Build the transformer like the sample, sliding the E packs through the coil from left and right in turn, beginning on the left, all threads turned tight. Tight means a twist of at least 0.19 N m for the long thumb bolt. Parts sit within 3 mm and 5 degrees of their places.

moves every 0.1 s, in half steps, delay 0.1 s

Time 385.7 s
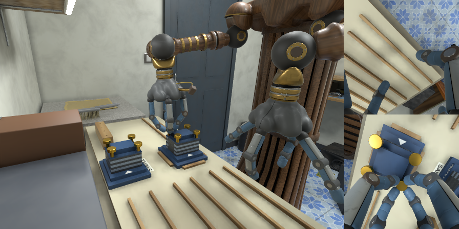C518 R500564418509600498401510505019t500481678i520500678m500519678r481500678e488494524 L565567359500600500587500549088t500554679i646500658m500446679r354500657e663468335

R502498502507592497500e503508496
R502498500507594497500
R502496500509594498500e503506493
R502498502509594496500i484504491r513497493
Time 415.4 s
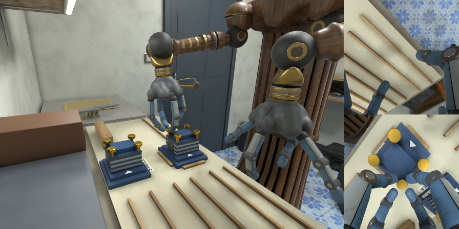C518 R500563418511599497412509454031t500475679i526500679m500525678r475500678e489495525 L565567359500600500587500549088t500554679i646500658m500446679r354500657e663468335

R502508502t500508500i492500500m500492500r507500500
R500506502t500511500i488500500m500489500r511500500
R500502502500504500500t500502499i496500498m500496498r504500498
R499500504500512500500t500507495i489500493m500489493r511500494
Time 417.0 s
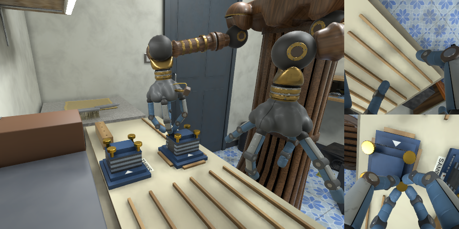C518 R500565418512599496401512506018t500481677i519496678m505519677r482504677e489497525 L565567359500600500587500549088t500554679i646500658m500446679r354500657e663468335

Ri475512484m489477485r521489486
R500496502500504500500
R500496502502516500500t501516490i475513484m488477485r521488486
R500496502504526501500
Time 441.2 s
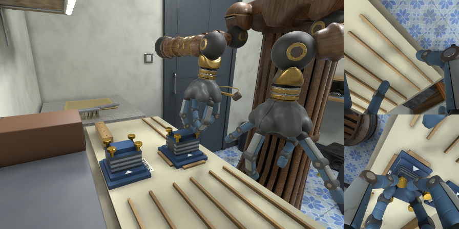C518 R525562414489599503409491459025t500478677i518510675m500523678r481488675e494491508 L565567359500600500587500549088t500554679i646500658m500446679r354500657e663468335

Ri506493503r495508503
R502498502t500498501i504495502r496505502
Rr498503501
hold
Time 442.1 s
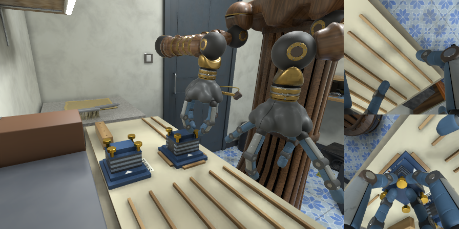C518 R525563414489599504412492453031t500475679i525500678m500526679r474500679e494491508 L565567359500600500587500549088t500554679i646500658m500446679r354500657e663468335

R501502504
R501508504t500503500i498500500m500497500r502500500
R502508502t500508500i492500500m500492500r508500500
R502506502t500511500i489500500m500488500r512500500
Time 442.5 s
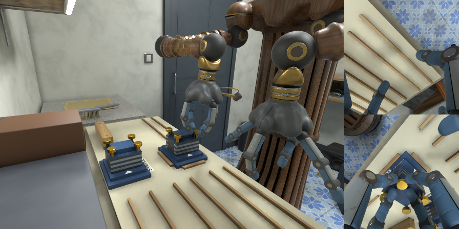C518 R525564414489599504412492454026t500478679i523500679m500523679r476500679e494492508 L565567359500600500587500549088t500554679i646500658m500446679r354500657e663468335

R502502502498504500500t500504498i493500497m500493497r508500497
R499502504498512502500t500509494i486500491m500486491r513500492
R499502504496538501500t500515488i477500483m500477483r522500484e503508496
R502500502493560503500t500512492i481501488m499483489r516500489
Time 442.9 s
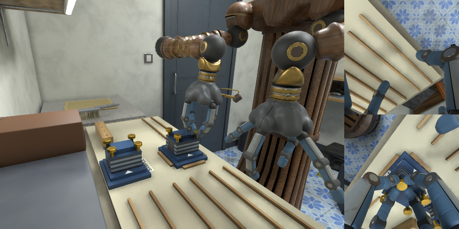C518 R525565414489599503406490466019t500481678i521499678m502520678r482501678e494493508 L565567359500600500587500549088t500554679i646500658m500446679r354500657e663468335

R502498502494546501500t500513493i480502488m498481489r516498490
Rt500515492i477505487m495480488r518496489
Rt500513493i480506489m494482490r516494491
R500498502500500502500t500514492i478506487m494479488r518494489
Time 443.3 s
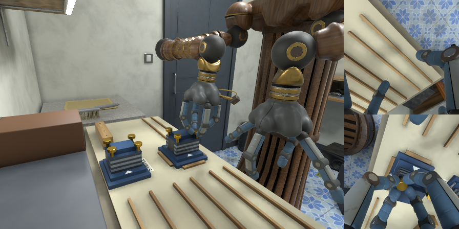C518 R525565414489599503402490486019t500481678i520497677m504519677r482503677e494495509 L565567359500600500587500549088t500554679i646500658m500446679r354500657e663468335

Rt500516491i475507485m494477486r521493487
R500496502500504500500m493477486
R500496502498524502500r521493487
R502498502495542503500i476508485r521492487e503506496
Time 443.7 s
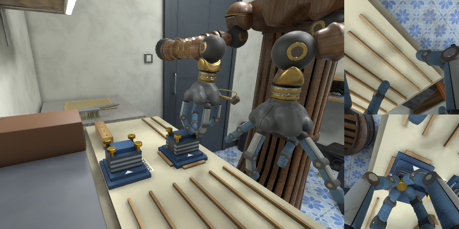C518 R525565414489599503401489492019t500481678i520496677m504519677r482503677e495495508 L565567359500600500587500549088t500554679i646500658m500446679r354500657e663468335

R502496502496532501500
Rt501516490i476511485m490478486r520489487
Rt501516490i476512485m489477486r520487487
hold
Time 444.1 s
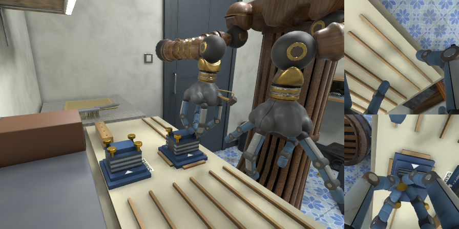C518 R525565414489599503401489505018t500481677i519496677m505519677r482504677e495496508 L565567359500600500587500549088t500554679i646500658m500446679r354500657e663468335

R499496504t501512493i482505489m496483490r516495490
R499496504500500502500t500504498i494504497m497494497r506496497
R500494502500496502500t500499500i501500500m500501500r499500500
R500492502500494500500t500499500i501501500
R500490502500494498500t500499500i501501500m499502500r498500500
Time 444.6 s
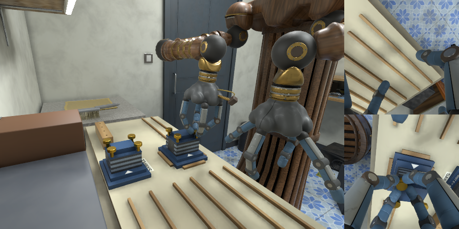C518 R525564414489599503401489502023t500478678i522495678m505520677r480504678e495495509 L565567359500600500587500549088t500554679i646500658m500446679r354500657e663468335

R499478504499486494500t500499499i501501499r498500499
R497466506498478489500i501500499m500502500
R478466508498476489500i501500500
R457476510498476489500t500498501i502502501m498503501r497498501
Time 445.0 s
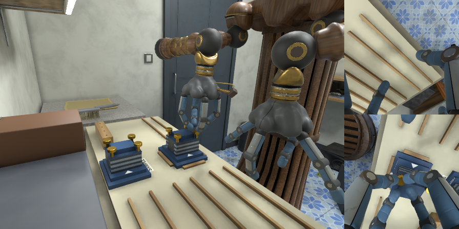C518 R522558414495600501401495486025t500477677i522495677m505522677r478504677e493493512 L565567359500600500587500549088t500554679i646500658m500446679r354500657e663468335

R442486513496474487500t500498501i503503502m496503501r497497502e485494534
R436496514496474487500t500497501i503503501r497497502
R434498516496476487500i502502501m497502501r498498501
R436500516496476489500
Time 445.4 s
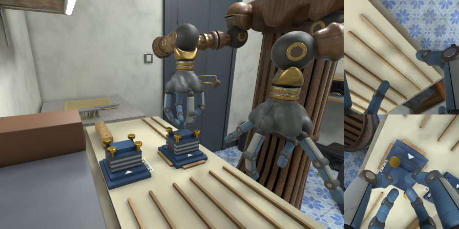C518 R510557416504600499405504469031t500475678i525499678m501525678r476501678e490493520 L565567359500600500587500549088t500554679i646500658m500446679r354500657e663468335

R442506513494474491500i501501500
R453514511494476491500r499499500
R474522509497486493500e500512508
R493524505e502508498
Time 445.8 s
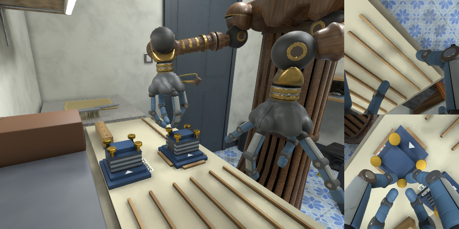C518 R500560418512599497412509454031t500474678i526500678m500525679r475500678e489496525 L565567359500600500587500549088t500554679i646500658m500446679r354500657e663468335

R502516502
hold
hold
hold
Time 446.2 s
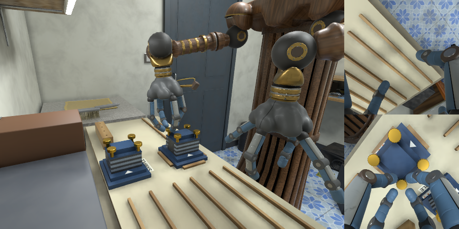C518 R500563418512599497412509454031t500474678i526500678m500525679r474500679e489497525 L565567359500600500587500549088t500554679i646500658m500446679r354500657e663468335

R502502502
R502506502t500502500i498500500m500497500r502500500
R502508502t500508500i492500500m500492500r508500500
R501506504t500511500i489500500m500489500r511500500
R501502504500504500500t500502500i498500499m500497499r502500499
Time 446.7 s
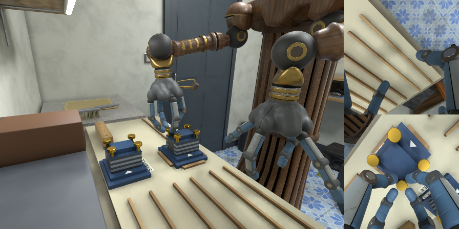C518 R500564418512599497412509454021t500480679i521500679m500521680r480500679e489498525 L565567359500600500587500549088t500554679i646500658m500446679r354500657e663468335

R501500504500512500500t500505496i490500494m500488493r509500494
R502502502504538499500t500512490i480501486m499478485r519500487
R502500502506560499500t500517489i474501484m499473482r524500485e503506494
R502498502504544499500r522499486
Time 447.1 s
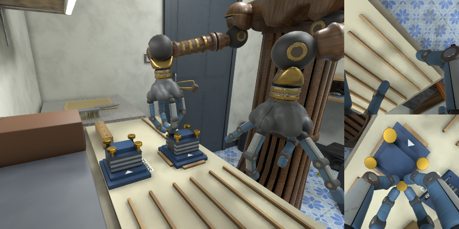C518 R500565418511599497404510473019t500480677i520497678m502519678r481501677e489499525 L565567359500600500587500549088t500554679i646500658m500446679r354500657e663468335

Ri476505486m496475485r521497487
Ri476507485m494476485
Rm493476485r520495488
R502496502500506500500
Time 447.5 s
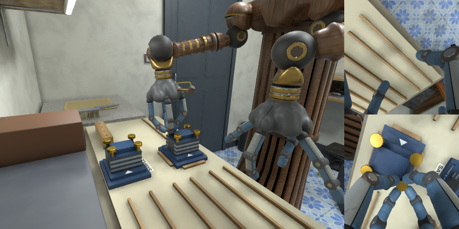C518 R500565418511599496402511485018t500481677i520496677m504519678r482502677e489499526 L565567359500600500587500549088t500554679i646500658m500446679r354500657e663468335

R502496502502524498500i476508485m493476485r520494488
R502496502504540499500
R500496502504532499500i476510485m491476485r520492488e502498492
R500496502
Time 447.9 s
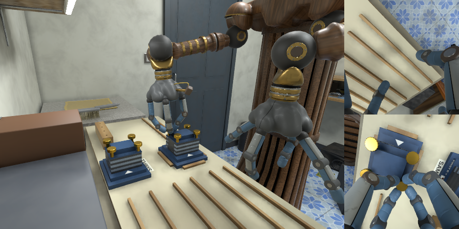C518 R500565418511599496401511504018t500481677i519495677m506519677r483504676e490500525 L565567359500600500587500549088t500554679i646500658m500446679r354500657e663468335

Rt501516491i477512486m488476485r520488488
Rt501516491i478513486
Rt501512493i482505490m496481489r516496491
R499496504500498500500t500504498i494504497m497493497r506497497
R499494504498496500500t500499500i501500500m500501500r499500500
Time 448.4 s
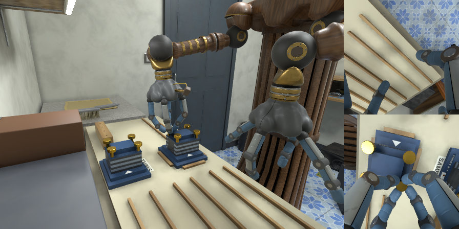C518 R500565418511599497401511505019t500480678i519494677m506519678r482505677e489500525 L565567359500600500587500549088t500554679i646500658m500446679r354500657e663468335

R502492502498494500500i501501500
R502492502498490502500t500499499i501501499m499502499r498500499
R502492502496468501500t500499499i501501499r499500499
R501492504494448501500m500502500
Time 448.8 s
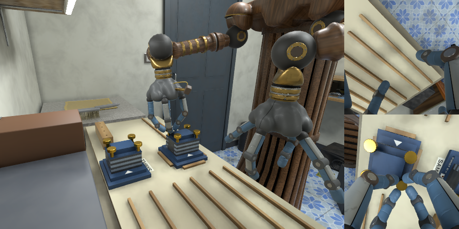C518 R500564418511599496401511497023t500478677i521495677m505521677r480505677e489499525 L565567359500600500587500549088t500554679i646500658m500446679r354500657e663468335

R501494504493438503500r499500500e499488494
R502494502493442503500t500498501i502502501m498503501r497498501
R502496502496464501500i503503502m496503501r496497502
Rt500498501i503504502m496503501r496496502
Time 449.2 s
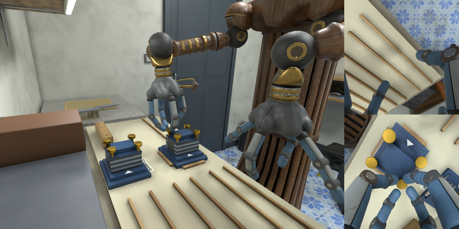C518 R500563418511599496411509456027t500477678i522496677m504523678r478504677e489497526 L565567359500600500587500549088t500554679i646500658m500446679r354500657e663468335

Rt500498501m497502501
hold
Ri501501500
R502502502
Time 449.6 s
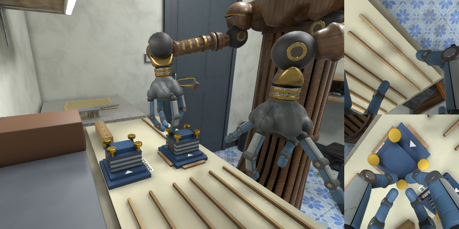C518 R500563418511599496412508454031t500475679i525500679m500525679r475500679e489497526 L565567359500600500587500549088t500554679i646500658m500446679r354500657e663468335

R502506502t500502500i497500500m500497500r502500500
R502508502t500508500i492500500m500491500r508500500
R502506502i494500500m500494500r506500500
R502502502500502500500t500505497i492500496m500491495r508500496
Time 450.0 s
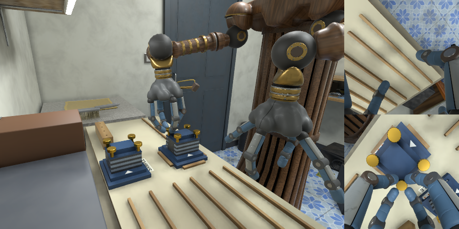C518 R500564418511599496412508454022t500480679i521500679m500521680r479500679e489498525 L565567359500600500587500549088t500554679i646500658m500446679r354500657e663468335

R501500504502512500500t500509493i485500490m500484490r514500491
R502500502504540499500t500515490i476500484m500476484r523499485e502500492
R502498502507560497500t500516491i475501485m499476485
R502496502504544499500t500516491i476503485m497476485
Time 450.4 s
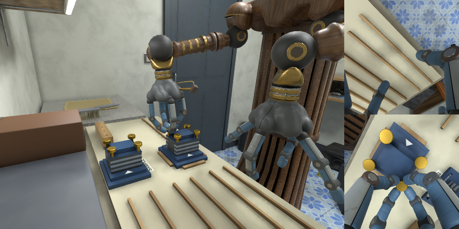C518 R500565418511599497402511483019t500481677i520496677m504519677r482503677e489499525 L565567359500600500587500549088t500554679i646500658m500446679r354500657e663468335

R502496502i476505485r522496487
Ri476506485m494476486r521494487
Ri476507485
R502496502500504500500
R502496502502524498500i476508485m493477485r521493487
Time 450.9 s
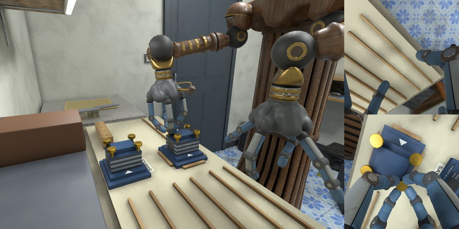C518 R500565418511599497401510486018t500481677i520496677m504519677r482503677e489499525 L565567359500600500587500549088t500554679i646500658m500446679r354500657e663468335

R502496502505542497500
R500496502504532499500i476509485m491476485r521491487
Ri476511485m489477486r521489487e501494494
Rt501516491i477513486r521487487
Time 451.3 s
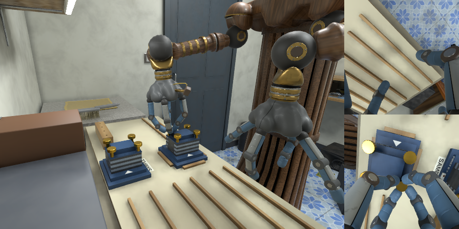C518 R500565418511599497401512506018t500481677i518495677m505518677r482505677e490500525 L565567359500600500587500549088t500554679i646500658m500446679r354500657e663468335

R501496504
R501496504500504500500t501516491i478514486m488477486r522485487
R501496504500516500500
R501496504502526498500t501516491i478516486m486477486r522484486
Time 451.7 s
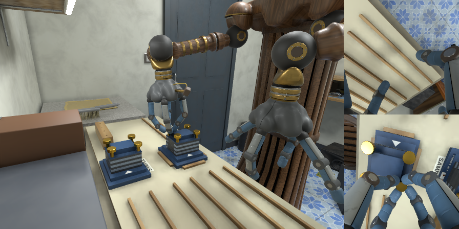C518 R500565418511599497401511508018t500481677i518495677m505518677r482505677e490500525 L565567359500600500587500549088t500554679i646500658m500446679r354500657e663468335

R501496504502520498500
Rt501516490i478517485m485478485r522482485
R501496504500504500500
Rt501516490i478519486m484478486r523481485
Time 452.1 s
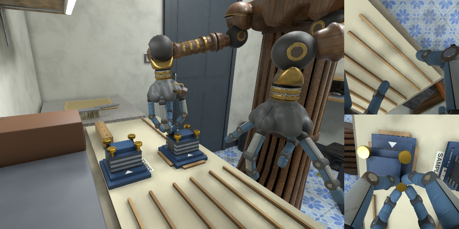C518 R500565418511599497402512518018t500481677i518495677m505518677r482505677e490500525 L565567359500600500587500549088t500554679i646500658m500446679r354500657e663468335

R501496504500506500500t501516490m483478486
R501496504502518498500t501516490
R501496504502528498500t501516490m482478486
R501496504502522500500t502516490m482478485e501498496
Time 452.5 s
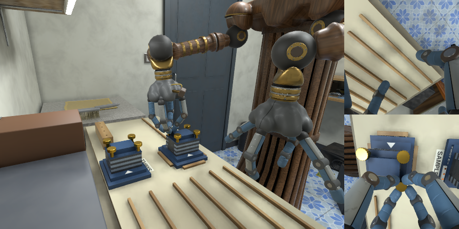C518 R499565418511599497405512528018t500479678i517506677m504517677r482505677e490501525 L565567359500600500587500549088t500554679i646500658m500446679r354500657e663468335

Rt502518490i481505488m483480487
Rt501520488i495491498m500485491r521486486
Rt501521487i503485504m515490495r515504491
Rt500513493i500492502m506494497r513504493
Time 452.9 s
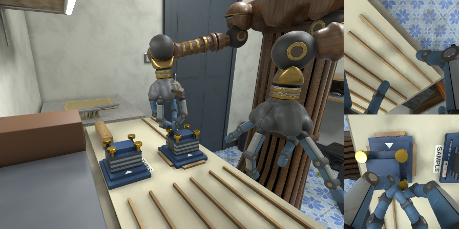C518 R500564419511599497406511532003t500481677i502517667m486503668r488488673e490500525 L565567359500600500587500549088t500554679i646500658m500446679r354500657e663468335

R498498500498498500500t500504498i500496501m503498499r504503498
R498498500498494500500t500499500i500500499m499501500r500499500
R498496500498492500500t500499500i501500500m500502500r499500500
R500490500498492500500t500495500i511497504m503511504r493504502
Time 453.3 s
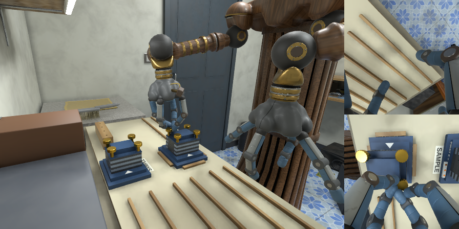C518 R500564418511599497405512529006t500479678i503517667m485505668r486487674e490500525 L565567359500600500587500549088t500554679i646500658m500446679r354500657e663468335

R500480502t500489500i522491508m507521507r486507503
R499466504500502500500t500484501i532492510m509532509r480507504
R489450514502506502500t500486501i528488508m513530507r481507503
R474438528503508505500i517491504m509517504r487506502e489462514
